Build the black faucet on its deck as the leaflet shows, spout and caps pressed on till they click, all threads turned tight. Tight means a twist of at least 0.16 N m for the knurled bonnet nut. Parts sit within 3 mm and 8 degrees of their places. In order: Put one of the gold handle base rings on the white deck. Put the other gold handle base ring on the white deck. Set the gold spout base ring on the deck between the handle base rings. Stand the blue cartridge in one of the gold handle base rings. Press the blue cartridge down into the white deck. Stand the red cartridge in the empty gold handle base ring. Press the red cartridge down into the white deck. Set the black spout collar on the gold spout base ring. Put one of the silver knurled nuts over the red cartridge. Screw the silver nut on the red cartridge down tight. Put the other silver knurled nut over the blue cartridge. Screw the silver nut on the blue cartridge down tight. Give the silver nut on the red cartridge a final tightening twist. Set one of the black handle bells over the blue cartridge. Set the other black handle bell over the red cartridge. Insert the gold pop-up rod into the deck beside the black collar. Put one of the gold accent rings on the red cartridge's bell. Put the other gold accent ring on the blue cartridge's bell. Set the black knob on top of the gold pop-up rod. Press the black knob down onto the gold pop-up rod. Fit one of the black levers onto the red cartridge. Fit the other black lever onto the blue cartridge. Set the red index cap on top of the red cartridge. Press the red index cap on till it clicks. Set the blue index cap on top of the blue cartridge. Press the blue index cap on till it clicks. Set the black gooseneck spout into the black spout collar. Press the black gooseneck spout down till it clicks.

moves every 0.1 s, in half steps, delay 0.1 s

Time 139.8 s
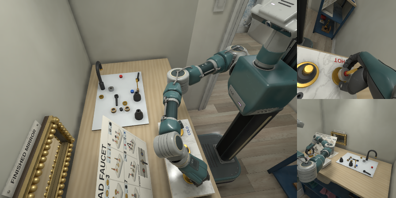C547 R537658297498600497594501467041t514519625i524574625m506575625r490541566l479539559e532614380

Rt501506500i500495500m500495500
hold
Rt500506500i500495500m500495500
Rt500502500i499500500m500501500
Rt500505499i499498500m500498500
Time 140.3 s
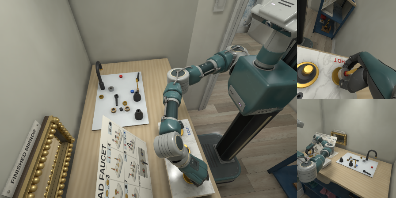C547 R537658297498600497594501467032t515524625i524571626m506572626r490541566l479539559e532614380

Rt500509498i499496499m500496499r500500497l500500498
Rt501512497i499493499m500493498
Rt501511497r500500497l501500497
R502498500t501512497i499492498m500493498r500500497
R502498500500506500500r500500497l501500498
R502500500500540500500r500500497l500500498e482498543
